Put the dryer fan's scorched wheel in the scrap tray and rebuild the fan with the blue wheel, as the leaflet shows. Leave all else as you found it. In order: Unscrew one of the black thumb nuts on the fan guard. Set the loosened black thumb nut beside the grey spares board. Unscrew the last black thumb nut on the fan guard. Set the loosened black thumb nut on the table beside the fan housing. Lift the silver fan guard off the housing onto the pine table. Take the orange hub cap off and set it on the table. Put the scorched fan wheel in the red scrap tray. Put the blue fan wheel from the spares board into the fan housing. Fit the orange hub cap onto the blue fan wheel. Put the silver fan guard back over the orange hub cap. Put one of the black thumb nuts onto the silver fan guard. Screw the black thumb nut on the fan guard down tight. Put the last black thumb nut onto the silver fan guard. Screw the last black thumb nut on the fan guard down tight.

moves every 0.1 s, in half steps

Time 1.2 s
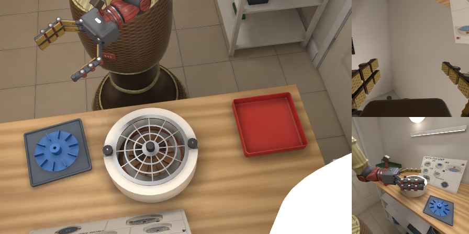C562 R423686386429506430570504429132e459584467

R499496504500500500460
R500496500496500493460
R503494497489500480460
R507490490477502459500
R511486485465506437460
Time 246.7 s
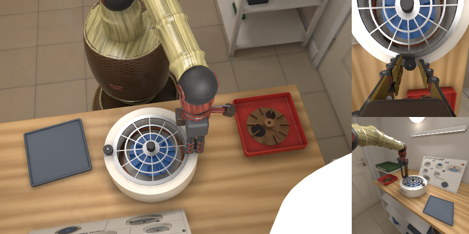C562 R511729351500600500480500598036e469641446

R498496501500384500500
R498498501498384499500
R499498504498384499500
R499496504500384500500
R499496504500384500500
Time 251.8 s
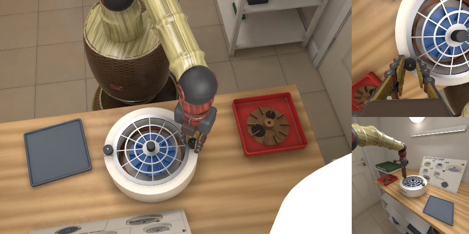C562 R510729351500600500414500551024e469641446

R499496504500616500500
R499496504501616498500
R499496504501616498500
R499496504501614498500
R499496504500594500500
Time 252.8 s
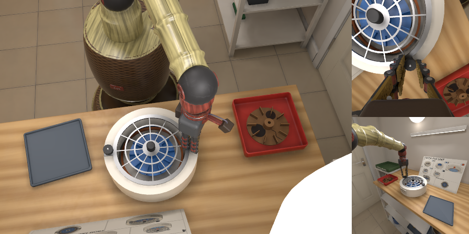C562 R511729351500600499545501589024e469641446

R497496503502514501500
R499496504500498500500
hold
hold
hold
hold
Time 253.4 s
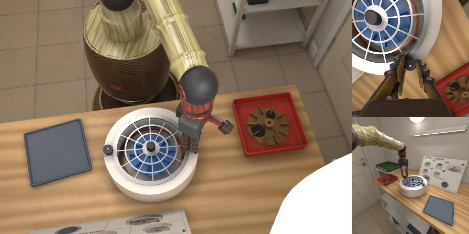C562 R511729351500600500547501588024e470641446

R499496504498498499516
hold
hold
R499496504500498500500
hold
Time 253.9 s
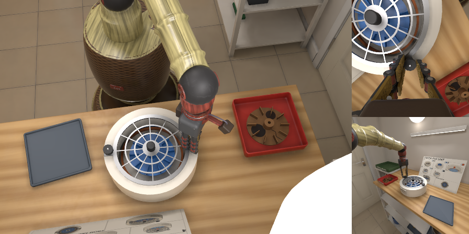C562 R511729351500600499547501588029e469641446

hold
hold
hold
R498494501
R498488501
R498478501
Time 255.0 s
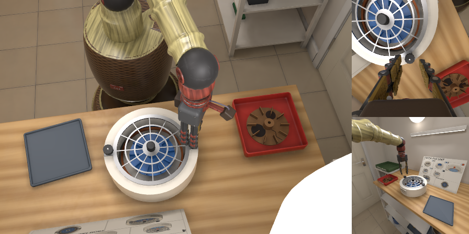C562 R510717352501600495539504592041e467637452

R490462539473442494540
R488468546466432496540
R487470550462426501540
R487472550458426506538
R489474549456426507500
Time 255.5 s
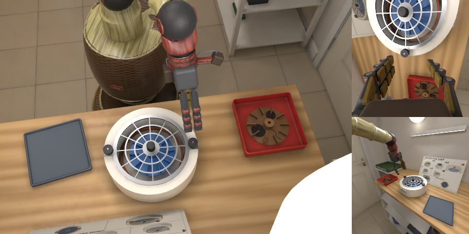C562 R508710363513594469481533592080e456628479

R489474549455428511500
R487472548454432515500
R488474545457440518500
R490478539463452518500
R494484527473468515500
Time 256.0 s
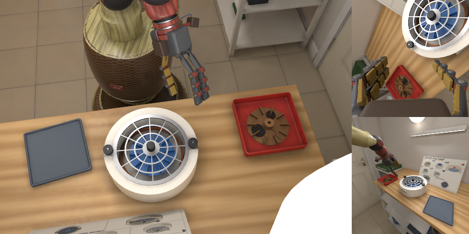C562 R505704375526580446432555548100e444627504

R495490517483480509500
hold
hold
hold
hold
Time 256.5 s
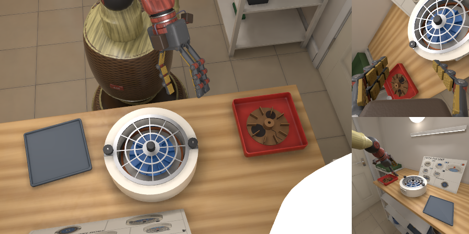C562 R505703376528577442426555538100e442628508

hold
hold
hold
hold
hold
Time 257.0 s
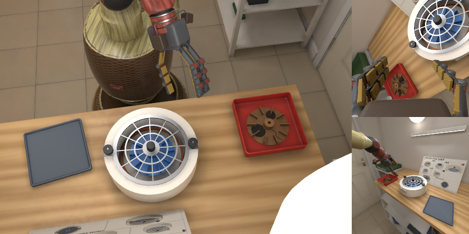C562 R505703377528577442426555538100e442628508

hold
hold
hold
hold
hold
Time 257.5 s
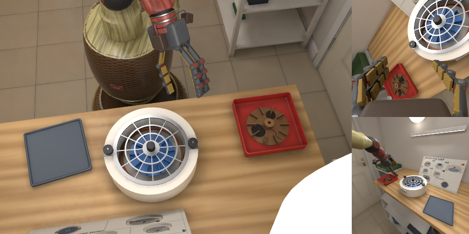C562 R505703377528577442426555538100e442628508

done
